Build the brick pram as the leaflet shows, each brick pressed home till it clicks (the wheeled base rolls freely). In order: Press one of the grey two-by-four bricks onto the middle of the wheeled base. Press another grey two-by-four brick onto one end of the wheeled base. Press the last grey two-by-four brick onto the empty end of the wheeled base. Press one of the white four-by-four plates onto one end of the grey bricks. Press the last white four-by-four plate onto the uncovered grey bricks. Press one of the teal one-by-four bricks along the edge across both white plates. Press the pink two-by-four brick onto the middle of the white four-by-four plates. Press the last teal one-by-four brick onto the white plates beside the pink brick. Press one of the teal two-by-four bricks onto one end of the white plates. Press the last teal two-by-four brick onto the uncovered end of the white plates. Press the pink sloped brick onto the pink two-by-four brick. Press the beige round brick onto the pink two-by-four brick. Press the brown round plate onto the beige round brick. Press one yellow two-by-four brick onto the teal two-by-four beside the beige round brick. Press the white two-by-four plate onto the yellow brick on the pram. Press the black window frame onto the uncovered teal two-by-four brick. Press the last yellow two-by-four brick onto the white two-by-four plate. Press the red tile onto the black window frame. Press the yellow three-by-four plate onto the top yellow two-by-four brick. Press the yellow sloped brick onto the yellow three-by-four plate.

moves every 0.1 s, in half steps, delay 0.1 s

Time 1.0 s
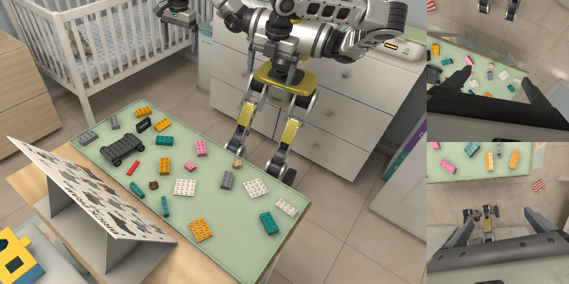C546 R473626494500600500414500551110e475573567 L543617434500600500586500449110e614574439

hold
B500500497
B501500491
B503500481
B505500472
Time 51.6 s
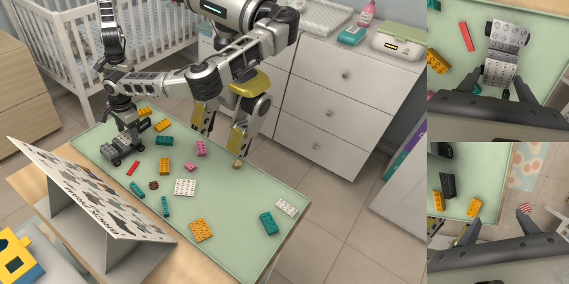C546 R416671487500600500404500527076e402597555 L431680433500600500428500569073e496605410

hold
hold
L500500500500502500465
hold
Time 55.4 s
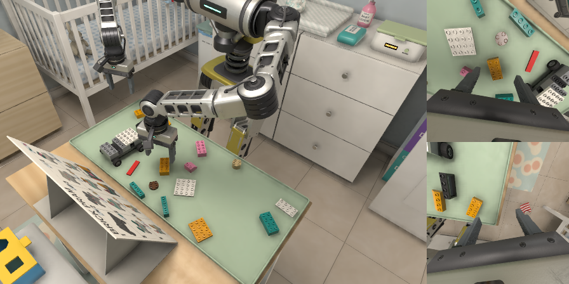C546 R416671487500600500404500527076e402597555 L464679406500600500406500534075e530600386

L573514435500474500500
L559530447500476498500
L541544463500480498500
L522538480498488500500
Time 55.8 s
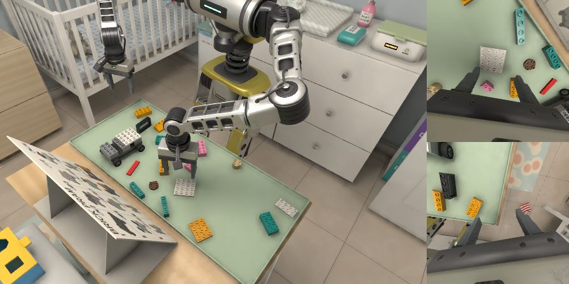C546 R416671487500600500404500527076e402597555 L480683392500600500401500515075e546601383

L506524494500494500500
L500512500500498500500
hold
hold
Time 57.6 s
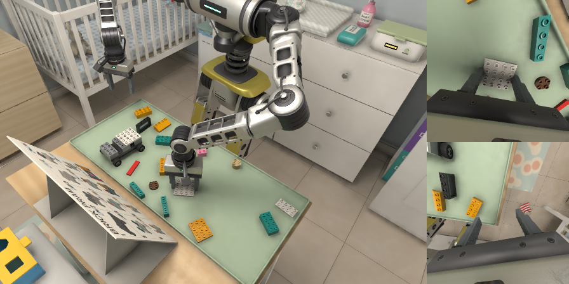C546 R416671487500600500404500527076e402597555 L482694389500600500400500508063e546606384

L494474504500504500500e496482496
Re498492498 L484452508500510500500
L458452523500518500500
L431462539500524500500
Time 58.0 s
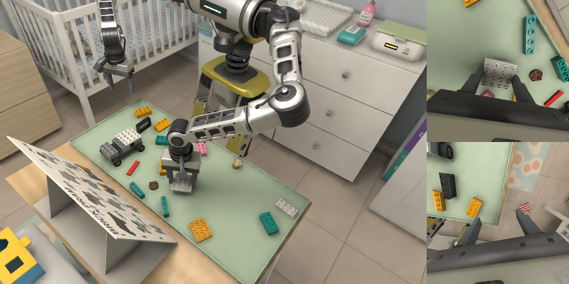C546 R416671487500600500404500527076e401596555 L480687391500600500401500514063e546603383

L417470545500526498500
L413474547500526500500
L413478547500524500500
L415478547500524500500
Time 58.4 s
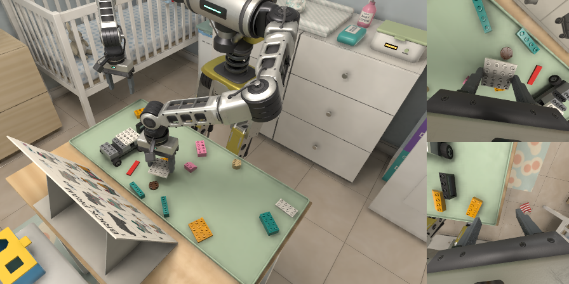C546 R416671487500600500404500527076e401596555 L461681400500600500406500533063e530602386

L413476547500526502500
L415478547500526502500
L415478547500524500500
L413476547500524500500
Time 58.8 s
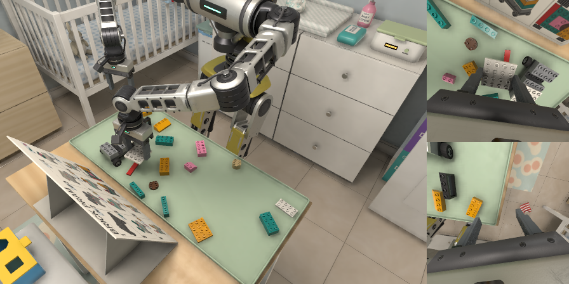C546 R416671487500600500404500527076e401596555 L442676410500600500414500551063e512602395

L413476547500524502500
L419480545500524502500
L437496535498520502500
L458510521498514502500
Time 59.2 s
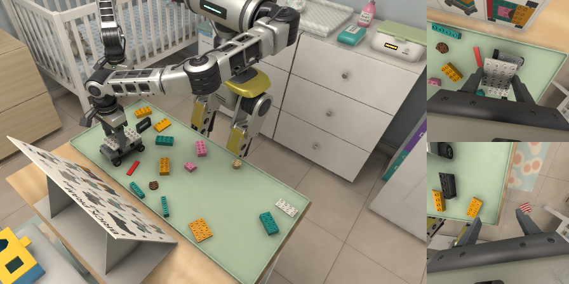C546 R416671487500600500404500527076e401596555 L423671420500600500425500566063e495601410

L478518508500508500500
L494518502
L500516500
L500512500
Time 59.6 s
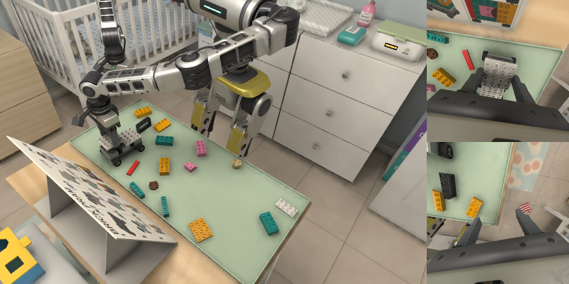C546 R416671487500600500404500527076e401596555 L419675422500600500428500570063e489603418

L500508500
L500506498
hold
hold
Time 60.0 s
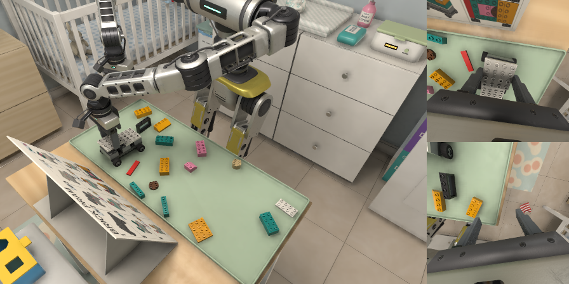C546 R416671487500600500404500527076e401596555 L419677422500600500428500570063e489605419

hold
hold
L502500500
hold
L500500500
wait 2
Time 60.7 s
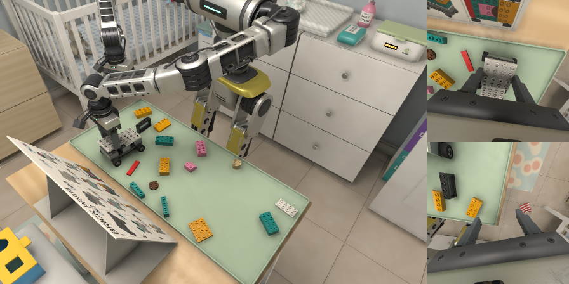C546 R416671487500600500404500527076e401596555 L419677422500600500428500570063e489605419

L502504502
L502508502
L502510500
L500508500
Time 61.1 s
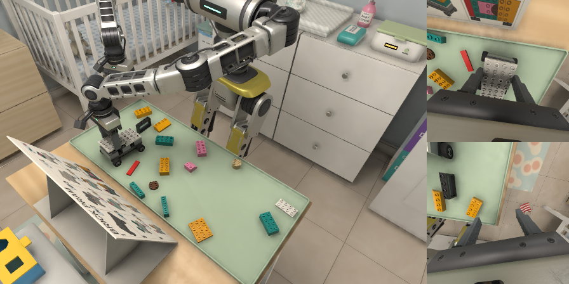C546 R416671487500600500404500527076e401596555 L419678422500600500428500570063e489605419

L500506500
L500504500
hold
hold
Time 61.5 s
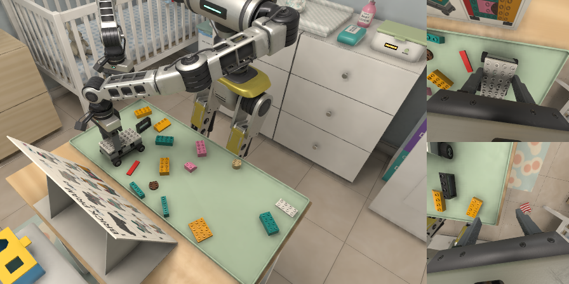C546 R416671487500600500404500527076e401596555 L419679422500600500428500570063e489606419

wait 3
L500502500
hold
L500504500
L500504500
L500506502
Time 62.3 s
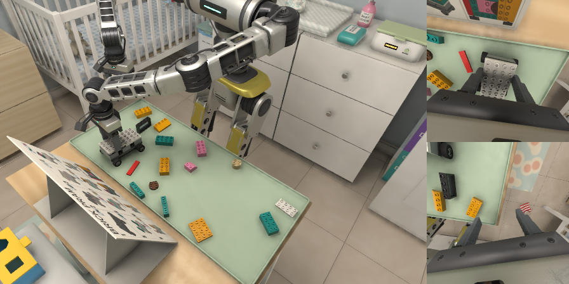C546 R416671487500600500404500527076e401596555 L419680422500600500428500570063e489606419

L500508500
L500512500
L500516500
L502524502
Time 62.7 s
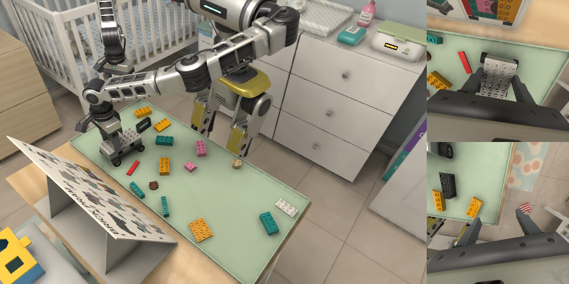C546 R416671487500600500404500527076e401596555 L419681422500600500428500570063e489607420

L502530502
L502534502
L504534504
L504520504
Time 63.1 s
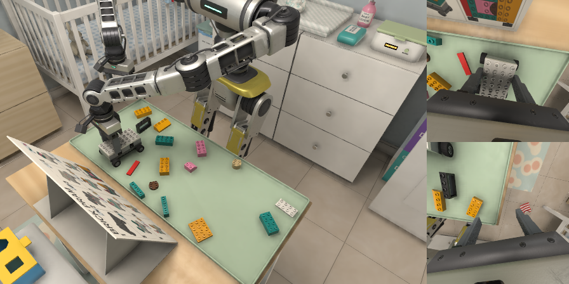C546 R416671487499600500404499527076e401596554 L419682422500600499428500570063e488607422

L504512504
L504506504
L502502502
L502500502
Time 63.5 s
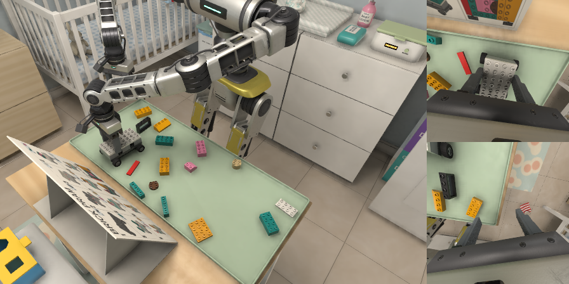C546 R416671487500600500404500527076e401596555 L419682422500600499428500570063e489607420

hold
hold
hold
L500502500500500500510
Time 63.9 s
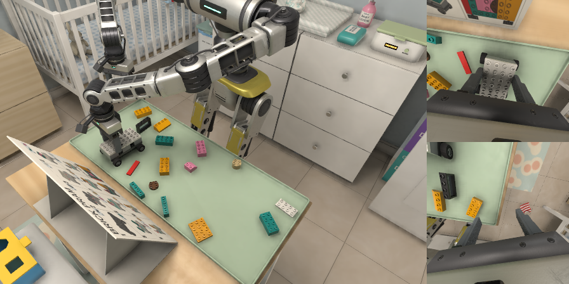C546 R416671487500600500404500527076e401596555 L419682422500600500428500570063e489607420

hold
hold
hold
L500496500
L498482498
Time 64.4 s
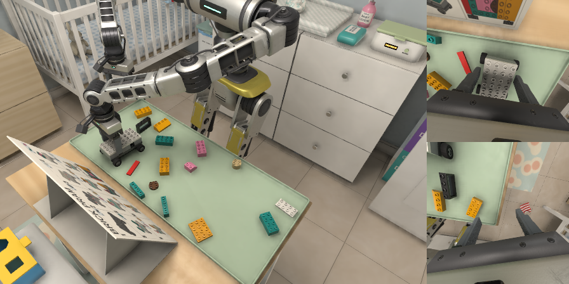C546 R416671487500600500404500527076e401596555 L419682422500600500428500570073e489607420

L496472498
L498482498
L500494498
hold
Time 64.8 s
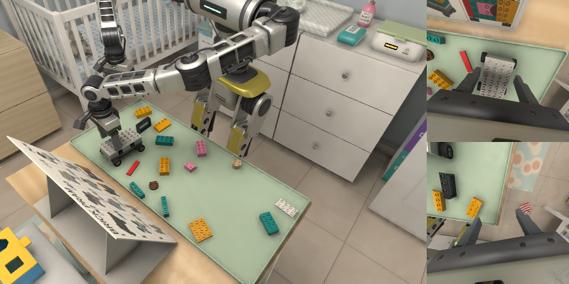C546 R416671487500600500404500527076e401596555 L419678422500600500428500570073e489605419

hold
L500500500500500500465
hold
hold
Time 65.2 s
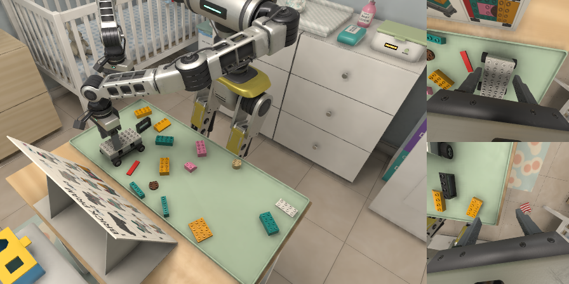C546 R416671487500600500404500527076e401596555 L419678422500600500428500570053e489605419

hold
L500504500
L500512500
L500520500
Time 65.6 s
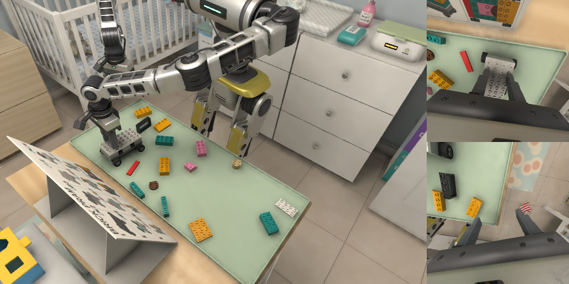C546 R416671487500600500404500527076e401596555 L419678422500600500428500570038e489605419

L500526500
L502536502
L504544502
L504550504
